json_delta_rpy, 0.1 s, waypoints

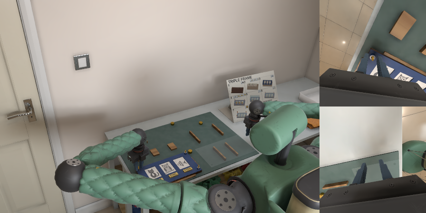R 568 -410 70, 0 0 -100, -100 1 0, 36. L 655 306 47, 0 0 -100, 25 -97 0, 25. Base. Camera -443 774 1188, 74 -40 -53, -47 -88 1

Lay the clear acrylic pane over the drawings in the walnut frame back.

{"right": {"position": {"x": -0.1, "y": 0.3, "z": 0.8}}, "left": {"position": {"x": -2.6, "y": -9.7, "z": 30.8}, "rotation": {"roll": 0.0, "pitch": 0.1, "yaw": -0.4}, "grip": 0.33}, "base": {"forward": 0.0, "left": 0.1, "turn_left": 0.0}}
